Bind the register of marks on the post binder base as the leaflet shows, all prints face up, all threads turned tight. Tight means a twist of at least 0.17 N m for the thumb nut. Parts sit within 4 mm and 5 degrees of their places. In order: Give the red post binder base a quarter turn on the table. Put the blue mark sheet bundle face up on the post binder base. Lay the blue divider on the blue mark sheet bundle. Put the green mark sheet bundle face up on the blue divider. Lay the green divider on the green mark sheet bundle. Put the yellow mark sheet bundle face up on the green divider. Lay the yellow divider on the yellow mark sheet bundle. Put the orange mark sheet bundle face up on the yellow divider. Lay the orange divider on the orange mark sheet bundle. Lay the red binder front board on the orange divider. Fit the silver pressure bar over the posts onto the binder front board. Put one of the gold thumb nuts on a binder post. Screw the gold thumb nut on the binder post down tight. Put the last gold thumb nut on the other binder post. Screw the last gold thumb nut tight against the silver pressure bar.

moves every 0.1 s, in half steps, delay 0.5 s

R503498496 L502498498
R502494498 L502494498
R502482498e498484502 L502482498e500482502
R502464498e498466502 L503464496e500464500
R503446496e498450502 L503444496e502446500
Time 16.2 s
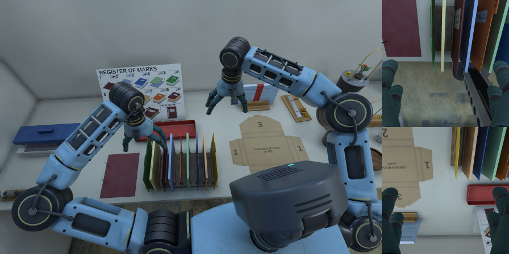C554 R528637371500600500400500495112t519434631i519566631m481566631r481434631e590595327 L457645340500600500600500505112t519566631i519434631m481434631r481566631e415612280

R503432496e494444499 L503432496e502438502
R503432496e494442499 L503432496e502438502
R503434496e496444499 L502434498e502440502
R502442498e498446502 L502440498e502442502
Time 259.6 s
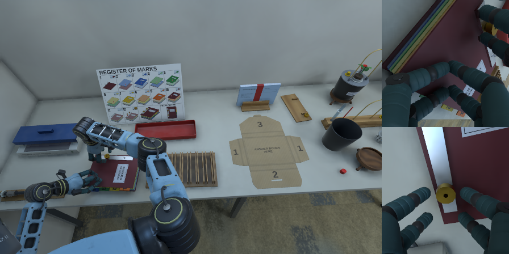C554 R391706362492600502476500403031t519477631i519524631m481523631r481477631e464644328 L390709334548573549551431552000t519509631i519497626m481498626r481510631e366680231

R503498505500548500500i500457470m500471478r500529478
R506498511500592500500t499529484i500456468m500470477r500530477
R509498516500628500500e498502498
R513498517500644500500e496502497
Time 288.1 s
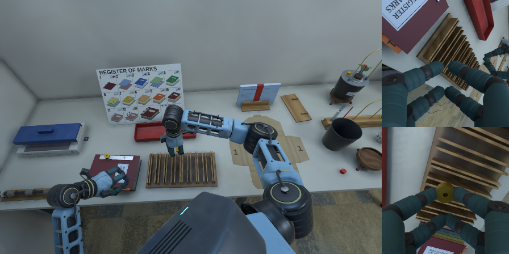C554 R470691358492600497535500406015t518484630i519516631m481505627r481495627e548644339 L424681323546573551549431554000t519506627i519495625m481494627r481504627e411676227

Lt500502501i500498501m500501499r500499499 B522544491
Lt500507503i500491504m500495502r500505502 B520540492
B518536493
Lt500499500i500501500m500503499r500498499 B515530494
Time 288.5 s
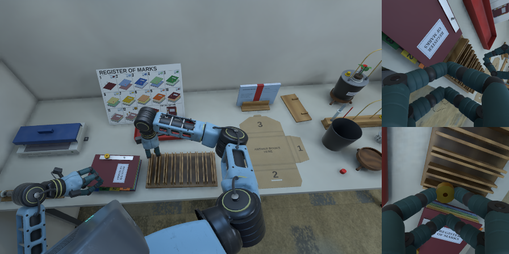C554 R447691357492600497532500405015t518484630i519516631m481505627r481495627e525644336 L401681323548573549551431552000t519506627i519496625m481494627r481504626e384676229

Lt500483491i500522487m500523486r500478486 B512525495
Lt500472482i500537471m500537470r500464470 B510520496
Lt500475482i500533471m500535468r500465468 B507515497
Lt500481488i500526480m500529476r500471477 B504509498
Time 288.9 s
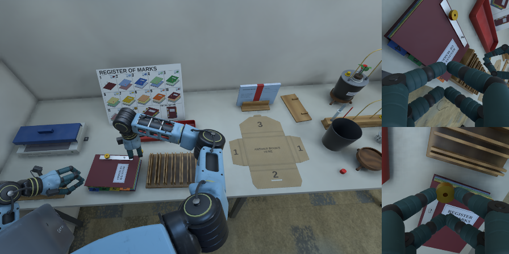C554 R431691357492600498530500404015t518484630i519516631m481505627r481495627e508644334 L383681324549573548552431551005t519512630i519490627m481491628r481507628e364676230

Lt500487492i500519487m500523483r500478484
Lt500493496i500511494m500515491r500486491
Lt500499500i500502499m500506497r500495497
Lt500505503i500493504m500497502r500503503
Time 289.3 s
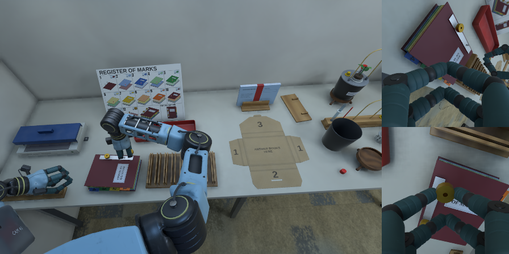C554 R422691357492600498528500404015t518484630i519516631m481505627r481495627e500644333 L375681325550573547553431550000t519506627i519497624m481494627r481503626e355676231

Lt500506503i500491504m500496502r500505503
hold
Rt500521491i500465478m500479487 Lt500490495i500513493m500516492r500485492
Lt500476486i500532478m500532477r500468476
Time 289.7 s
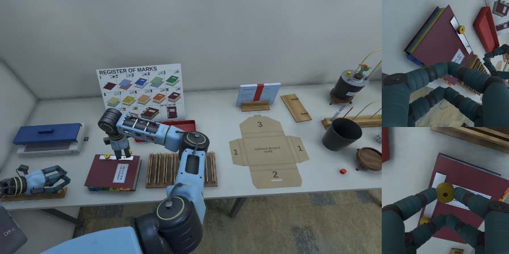C554 R422691357491600498528500404015t518484630i519516631m481505627r481495627e499644333 L374681325550573547553431550000t519507627i519496625m481493627r481504626e354676231

Lt500471480i500538468m500537467r500463466
Lt500479485i500529476m500532472r500467471
Lt500484490i500522484m500525480r500474480
Lt500490495i500514491m500518488r500482488
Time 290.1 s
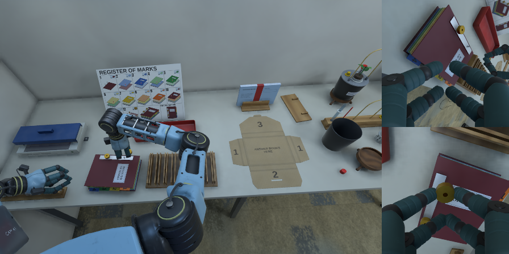C554 R422691357491600498528500404015t518484630i519516631m481505627r481495627e499644333 L374681325550573547553431550004t519511629i519491628m481492628r481506628e354676231

Lt500496499i500506497m500509495r500490494
Ri500466479m500480487r500520487 Lt500503502i500497502m500501500r500499500
Lt500506503i500491504m500495502r500505502
Lm500496502r500504502
Lt500499500i500501500m500503499r500497499
Lt500483491i500522487m500523486r500477486
Lt500472481i500537471m500536470r500464469
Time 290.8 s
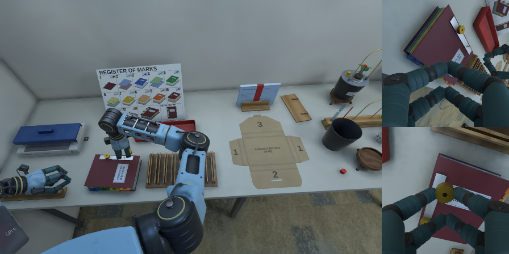C554 R422691357491600498528500404016t518484630i519516631m481505627r481495627e499644333 L374681325550573547553431550000t519508628i519495625m481493627r481505627e354676231

Lt500475482i500534471m500535468r500465467
Lt500481487i500527479m500530476r500471475
Lt500487492i500519486m500522484r500478483
Lt500493496i500511493m500514491r500486491
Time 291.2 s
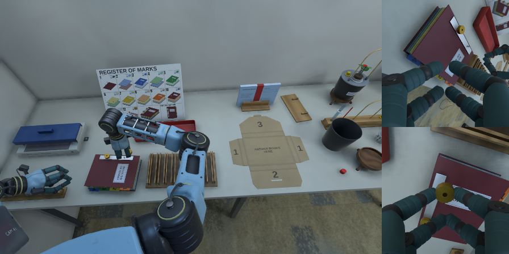C554 R422691357491600498528500404016t518484630i519516631m481505627r481495627e499644333 L374681325550573547553431550000t519507628i519494626m481493627r481505627e354676231

Lt500499500i500502499m500506497r500494497
Lt500505503i500493504m500497502r500503502
Lt500506503i500491504m500496503r500505503
R493494496500494500500 L504502499m500496502r500504502
R463480492500472500500 L519516508t500489494i500515491m500517490r500483490
R435476489500448500500 L534532515500498500500t500475484i500533475m500534474r500467473
R431502486500428498500 L543544521t500472480i500538468m500537467r500463466
R448540487500420498500 L548550522t500479486i500529477m500532473r500469473
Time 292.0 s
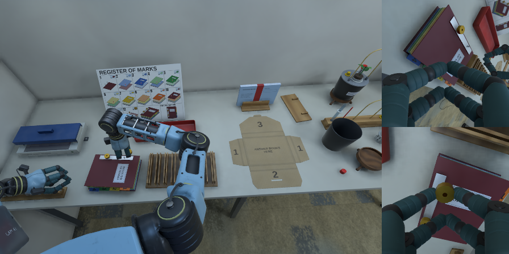C554 R422691357491600498528500404016t518484630i519516631m481505627r481495627e499644333 L374681325550573547553431550002t519510630i519492627m481491628r481507628e354676231

R474572488502418500500 L550550523500498500500t500485491i500521485m500525481r500476481
R496582489502424502500 L552550523t500491495i500513492m500517489r500483489
R504560493502446502500 L552548525502496500500t500497499i500505498m500509495r500492495e534512511
R505532495 L548546522t500503502i500496502m500499500r500501500e534510511
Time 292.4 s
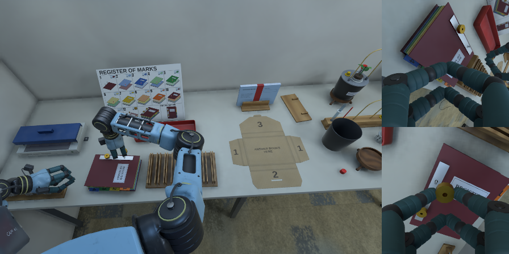C554 R414689356493600495549500413016t518484630i519516631m481505627r481495627e491643334 L378685327550573547552431550000t519506627i519497624m481494627r481504626e356677231

L534532515t500506503i500491504m500495502r500505502
Lr500504502
Lt500496498i500505498m500507497r500493497
L502500498500500500500t500481489i500525484m500526483r500475483
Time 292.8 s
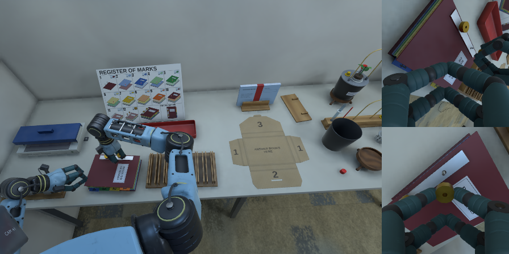C554 R411700354495600493581500441016t518484630i519516631m481505627r481495627e487645333 L386694331549573548552431551000t519507627i519496625m481494627r481504626e360678233

Lt500471480i500538468m500538467r500462467
Lt500476483i500532472m500535469r500466468
Lt500483489i500525481m500528478r500472478
Lt500488494i500517489m500521486r500480486
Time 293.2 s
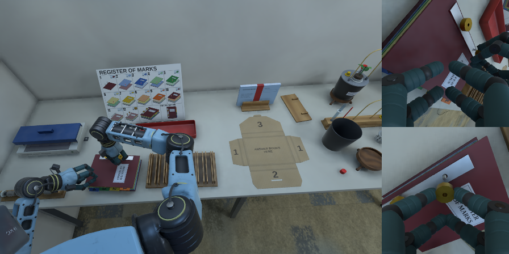C554 R412702354495600493583500445016t518484630i519516631m481505627r481495627e487646332 L390698334549572549551431551005t519511630i519490628m481491628r481507628e363679233

R502498498 Lt500494497i500509495m500513492r500488492
Lt500501501i500501500m500504498r500496498
Lt500507503i500491504m500495503r500505503
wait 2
Lt500488494i500516491m500518490r500482490
Lt500475485i500533476m500534474r500466474
Lt500471480i500538468m500537466r500463466
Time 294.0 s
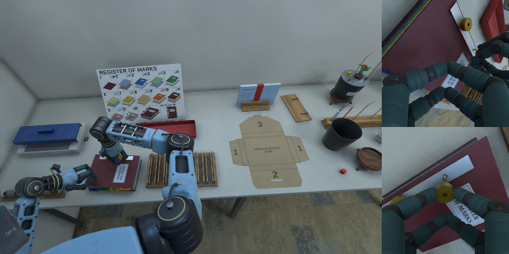C554 R412702354495600493583500445016t518484630i519516631m481505627r481495627e487646332 L390698334549573549551431551000t519509628i519494626m481492627r481506627e363679233

Lt500480487i500527479m500531474r500470474
Lt500486492i500519487m500524483r500477482
Lt500492496i500511493m500516490r500485489
Lt500498500i500503499m500507496r500493496
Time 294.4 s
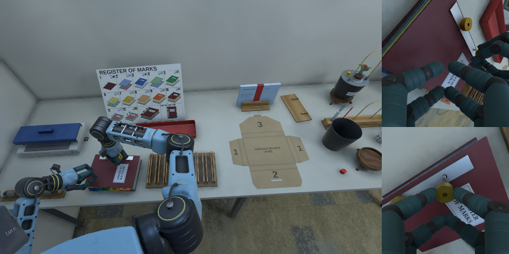C554 R412702354495600493583500445016t518484630i519516631m481505627r481495627e487646332 L390698334549573549551431551000t519506627i519496625m481494627r481504627e363679233

Lt500504502i500494503m500498501r500502501
Lt500506503i500491504m500495502r500504502
Lm500496502r500504502
Lt500493497i500509496m500510494r500490494
Lt500479488i500529481m500528480r500472480
Lt500471480i500539468m500538467r500463466
Lt500478484i500531474m500534471r500467471
Lt500483489i500523482m500527480r500474479
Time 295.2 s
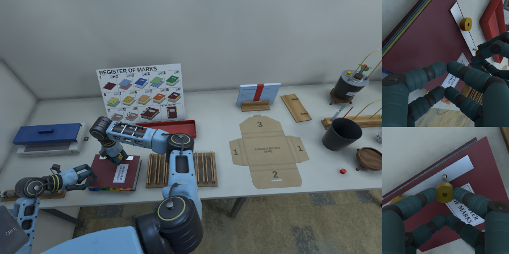C554 R412702354495600493583500445016t518484630i519516631m481505627r481495627e487646332 L390698334549573549551431551004t519511629i519491627m481491628r481507628e363679233

Lt500489494i500516490m500519488r500481487
Lt500495498i500507496m500511494r500489494
Lt500501501i500498501m500502500r500498500
Lt500506503i500491504m500495503r500505503
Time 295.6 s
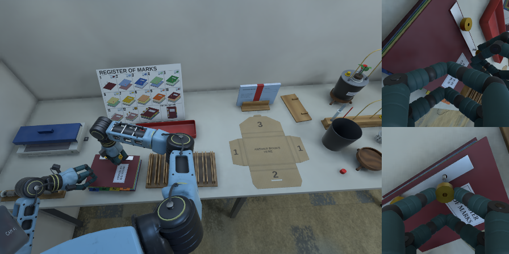C554 R412702354495600493583500445016t518484630i519516631m481505627r481495627e487646332 L390698334549573549551431551000t519507628i519496625m481494626r481504626e363679233

hold
Lt500502501i500497501m500501500r500499500
Lt500486492i500519488m500521487r500479487
Lt500474483i500535473m500536472r500465471
Lt500474481i500535470m500536467r500465467
Lt500481488i500526481m500529476r500471476
Lt500487493i500518489m500522484r500479484
Lt500493497i500510495m500514491r500486491
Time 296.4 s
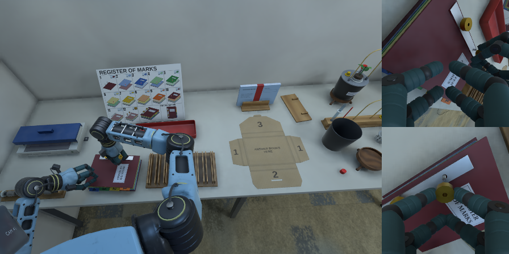C554 R412702354495600493583500445016t518484630i519516631m481505627r481495627e487646332 L390698334549573549551431551005t519511630i519490628m481491628r481507628e363679233

R502500500 Lt500499500i500501500m500505497r500495497
R505502505 Lt500506503i500492504m500496502r500504502
R508504510 Lt500506503i500491504m500496503r500505503
R510504512 Li500493503r500504502
R508504510 Lt500488494i500515491m500517490r500483490
Lt500475484i500533476m500534474r500466474
R502502500 Lt500472480i500538469m500537467r500463467
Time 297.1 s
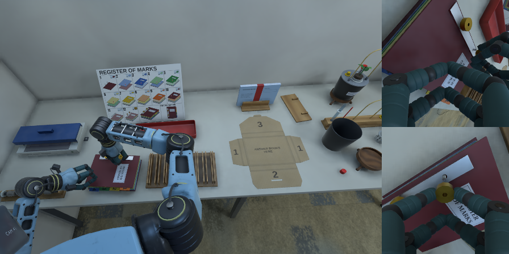C554 R412702354495600493583500445016t518484630i519516631m481505627r481495627e487646332 L390698334549573549551431551000t519507628i519495625m481493627r481505627e363679233

R500504498 Lt500479486i500529477m500532473r500468473
R500506498 Lt500485491i500521485m500525481r500476481
R500508498 Lt500491495i500513492m500517488r500483488
R500510498 Lt500497499i500505498m500509495r500492495
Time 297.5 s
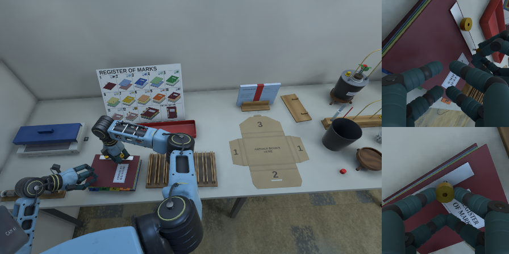C554 R413703356495600493583500445016t518484630i519516631m481505627r481495627e487646332 L390698334549573549551431551000t519507628i519495625m481494627r481505627e363679233

R500510498 Lt500503502i500496502m500500501r500501500
R500508498 Lt500506503i500491504m500496502r500505503
Lm500496502
Lt500496498i500505498m500507496r500493497
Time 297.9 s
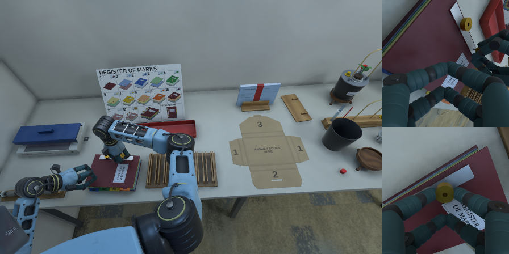C554 R413704356495600493583500445016t518484630i519516631m481505627r481495627e487646332 L390698334549573549551431551000t519506627i519497624m481494627r481504626e363679233

Lt500481490i500525485m500525483r500475483
Lt500471480i500538469m500538467r500462466
Lt500476483i500532472m500535469r500465468
Lt500482488i500525481m500528478r500472477
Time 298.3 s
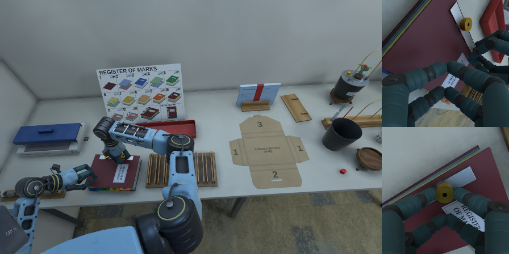C554 R413705356495600493583500445016t518484630i519515631m481505627r481495627e487646332 L390698334549573549551431551002t519510630i519492627m481491628r481507628e363679233

Lt500488493i500517489m500521486r500479485
Lt500494497i500509495m500513493r500487492
Lt500500501i500500499m500504498r500496498
Lt500506503i500491504m500495503r500505503
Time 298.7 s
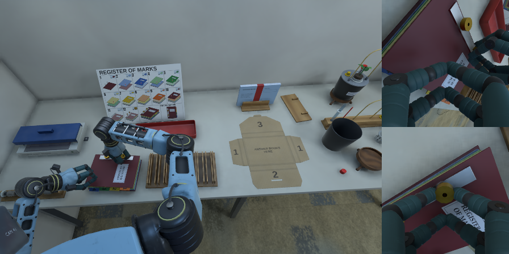C554 R413705356495600493583500445016t518484630i519515631m481505627r481495627e487646332 L390698334549572549551431551000t519507628i519496625m481494627r481505627e363679233

Lt500506503i500491504
R500502498498510500500 L500504498r500503502
R495502503498554500500 L498524498t500488494i500516492m500518490r500482490
R490502508500602500500 L496544499t500475484i500533476m500534474r500466473
R489502514500638500500 L496552499t500471480i500538468m500537467r500463466
R492502519500652500500 L498550500t500479486i500529477m500532473r500468472
R496502522500658500500 L500540498t500485491i500521485m500525481r500475481
R501502523500660500500 L500532498t500491495i500513492m500517489r500483488
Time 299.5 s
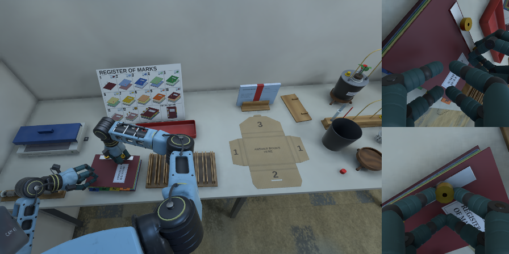C554 R413705356495600493581500442016t518484630i519515631m481505627r481495627e487647332 L390698334549572549551431551008t519512631i519488628m481490629r481508629e363679233

R506502522500660500500 L500524498t500497499i500505498m500509495r500491495
R512502521500660502500 L500520498t500503502i500496502m500499500r500501500
R517502518502660502500e496516491 L500516498t500506503i500491504m500494503r500504502
R520502514502662500500
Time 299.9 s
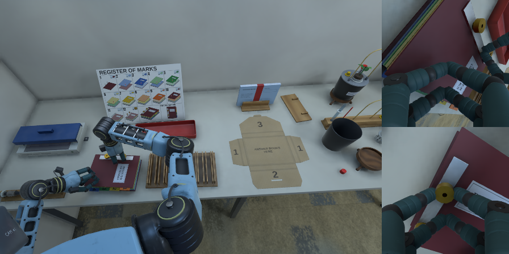C554 R411705359492600498522500403016t518484630i519515631m481505627r481495627e486649330 L390706334549572549551431551000t519506627i519497624m481494627r481504627e364680232

R522502511500662500500
R523502505500660500500 Lt500488493i500510494m500510494r500481488
R525502499500660500500 Lt500475484i500525481m500524480r500467473
R526502495500660500500 Lt500472480i500530473m500528472r500463464
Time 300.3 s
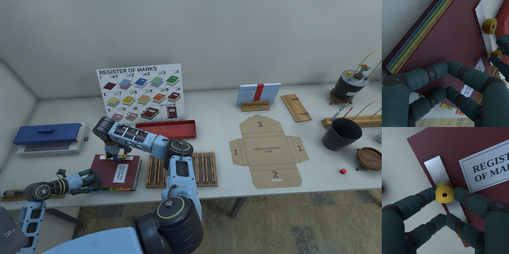C554 R412705363493600505438500421016t518484630i519515631m481505627r481495627e485652329 L390709334549572549551431551000t519509629i519496625m481496625r481508628e364680231

R523502488500660500500 Lt500480488i500522483m500521482r500470475
R520502484500660500500 Lt500486492i500513491m500514490r500477483
R516502481500658498500 L504510501501500496500t500492496i500505497m500506498r500484491
R513502478500658498500 Lt500499500i500496502m500499503r500493497
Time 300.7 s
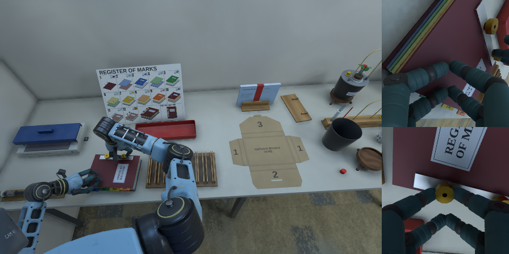C554 R415705365499600508400499499016t518484630i519515631m481505627r481495627e484656326 L389710334548573548552432551000t519508628i519498624m481498624r481508628e364680231

R507502475500658498500e477526473 Lt500505503i500487506m500491507r500502503
R503502474500660500500e477526473 L502510498i500488505m500491506r500501502
R497502475500660500500
R490502478500660500500 Lt500493497i500501500m500501500r500489494
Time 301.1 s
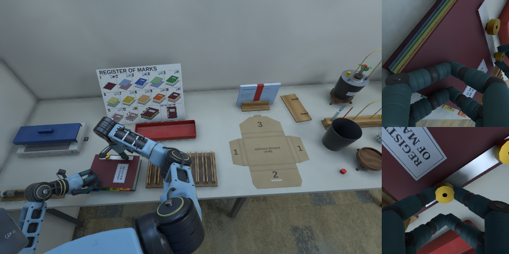C554 R419705363506600505437499578016t518484630i519515631m481505627r481495627e482660323 L389710334547574548552432552000t519508628i519500623m481498622r481507627e364680231

R486502479498658500500 Lt500480489i500518488m500517488r500473480
R483502482498658500500 Lt500470479i500530474m500528473r500463464
R480502488498658500500 Lt500476484i500526479m500524478r500467470
R477502493498660498500t500515494i500475487m500486492r500514492 Lt500483489i500517487m500517487r500473479
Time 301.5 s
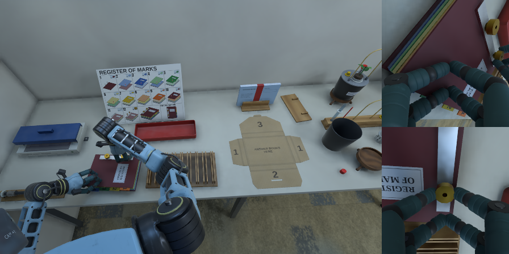C554 R420705359508600499521500598016t518484630i519515631m481505627r481495627e478664318 L390709334548573548552432552000t519513631i519497625m481497625r481510630e364680231

R478502497500660498500t500505498i500492497m500496498r500504498e459510463 Lt500489494i500509494m500509495r500480487
R479502502500648498500t500499500i500501500m500501500r500499500e462508466 Lt500495498i500501499m500502500r500488494
R485502501500604500500t500497500i500504500m500503500r500497500 Lt500501501i500492504m500494505r500497500
R492502500500556500500t500495500i500506500m500506501r500493501 Lt500504502i500487505m500491506r500502502
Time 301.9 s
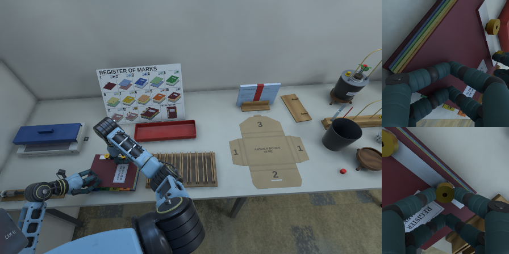C554 R418705356503600493589501545016t518484630i519515631m481505627r481495627e472668311 L389710333547574548552432552000t519508628i519500623m481499622r481507628e364680231

Rt500492500i500509500m500513502r500486502 Lt500504502
R500500502500506500500t500491500i500507500m500514503r500485503
Rt500497501m500512503r500488503 Lt500487493i500509494m500509494r500481488
Rm500508502r500492502 Lt500474484i500524482m500523481r500467473
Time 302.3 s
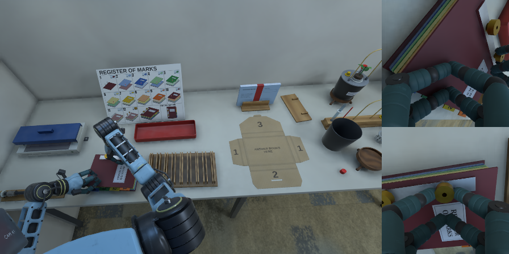C554 R414706356497600492592500462019t518481631i519517631m481507627r481494627e466670306 L389710334547574549552432552000t519509629i519499623m481498622r481507628e364680231

Rt500502500 Lt500472480i500529474m500528473r500463464
Lt500479487i500522483m500522482r500470474
Rm500502500 Lt500485491i500514490m500515490r500476482
Lt500491496i500506497m500508497r500483490
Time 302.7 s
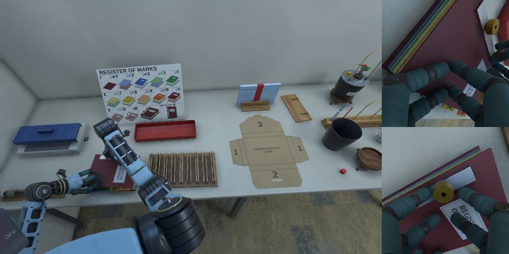C554 R413706356496600493585500447036t518473631i519525631m481519629r481481629e465670305 L389709334548573548552432551000t519513631i519496624m481496624r481509630e364680231

R502500498500496500500 Lt500498499i500498501m500500501r500491496
R507500497500462500500 Lt500504502i500489505m500492505r500500501
R513500495500416500500 Lt500505503i500487505m500491506r500502502
R517498495500378500500r500499500
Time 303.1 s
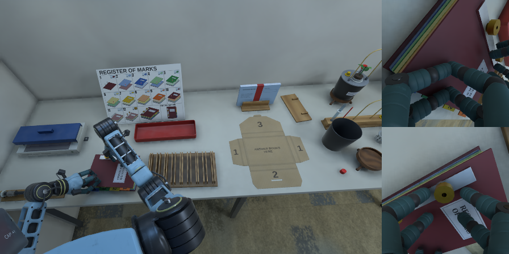C554 R413706356496600493585500448035t518474631i519526631m481525631r481476631e465670305 L389710334547574548552432552000t519508628i519500622m481499621r481506628e364680231

R521500498500360500500 Lt500491496i500504498m500504498r500487493
R522498503500354500500e540484541 Lt500477487i500521486m500520486r500471478
R523500507498352500500e542482541 Lt500470479i500531474m500529473r500463464
R520500510498352500500e540478541 Lt500478485i500524481m500523480r500469472
R519500516498352500500 Lt500484491i500516489m500516489r500476482
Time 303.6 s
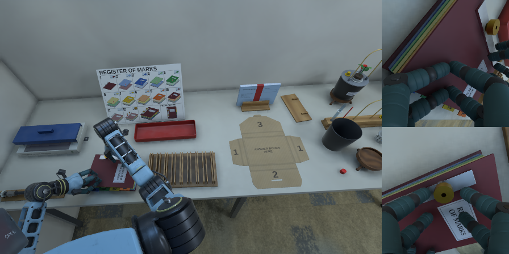C554 R414706356498600492596500472035t518474631i519526631m481525631r481475631e467670307 L389709334548573548552432552000t519512631i519496624m481496624r481509630e364680231

R514500519498352500500 Lt500490495i500507496m500509496r500483490
R512500521498350500500 Lt500496499i500499500m500501501r500491496
R506498522498350502500 Lt500503502i500490504m500493505r500499501
R501498523500350502500 Lt500505502i500488505m500491505r500502502
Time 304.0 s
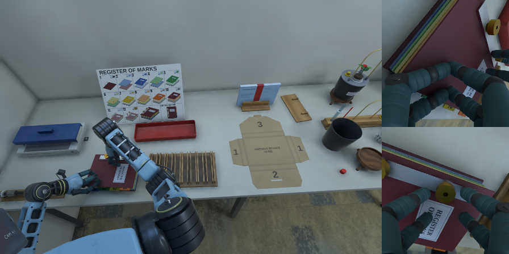C554 R418706356505600493586499551035t518474631i519526631m481525631r481475631e474667314 L389710333547574548552432552000t519507628i519500622m481499622r481506628e364680231

R497498522500352502500
R494500521500352500500 Lt500498500i500495503m500496503r500496499
R488500518500352500500 Lt500483491i500513492m500513492r500478485
R485500515500350500500 Lt500472482i500527479m500526479r500465469
